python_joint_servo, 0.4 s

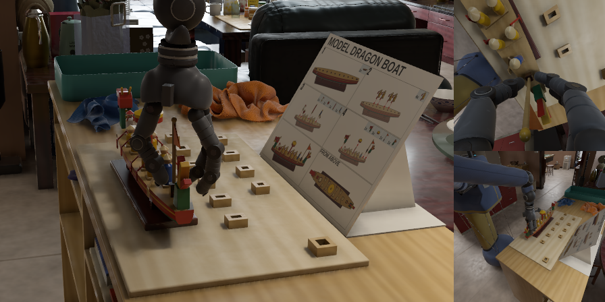R joints 125 50 -130 118 -70 15 -154, 656 -339 115, -4 0 -100, 60 -80 -3, 33, tips 0 -20 176, 15 19 178, -15 52 178. Torso joints 628. Camera 41 -1227 525, 60 73 -32, 78 -62 2
arm.servo_j([2.177, 0.872, -2.269, 2.064, -1.226, 0.262, -2.688])
arm.gripper.move(0.033)
arm.move_thumb(0.000, -0.020, 0.176)
arm.move_index(0.015, 0.019, 0.178)
arm.move_middle(-0.015, 0.052, 0.178)
torso.move(0.628)

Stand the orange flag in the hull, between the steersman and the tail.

arm.servo_j([2.263, 0.870, -2.245, 2.060, -1.288, 0.352, -2.700])
arm.move_index(0.015, 0.018, 0.177)
